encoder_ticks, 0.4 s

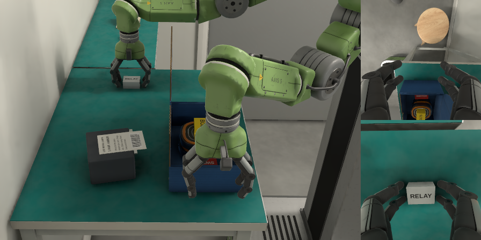R joints -3 18 35 38 144 111 -35, 597 -173 18, 0 0 -100, -100 -2 0, 68, tips 18 -42 147, 18 42 146, -18 42 147, -18 -41 147. L joints 42 -20 72 65 68 -158 -154, 367 458 149, 0 0 -100, 100 1 0, 79, tips 18 48 147, 18 -47 146, -18 -47 146, -18 47 146. Torso joints 745. Base. Camera 449 1092 749, -1 -82 -57, -100 0 2
2017,2258,2447,2475,3684,3310,1655,68,18,-42,147,18,42,146,-18,42,147,-18,-41,147,2531,1815,2871,2782,2827,255,301,79,18,48,147,18,-47,146,-18,-47,146,-18,47,146,745,0,0,2048

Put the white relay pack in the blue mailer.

2016,2259,2445,2475,3685,3308,1656,55,18,-35,147,18,35,146,-18,34,147,-18,-34,147,2531,1815,2871,2782,2827,255,302,80,18,48,147,18,-48,146,-18,-47,146,-18,48,146,745,0,0,2048
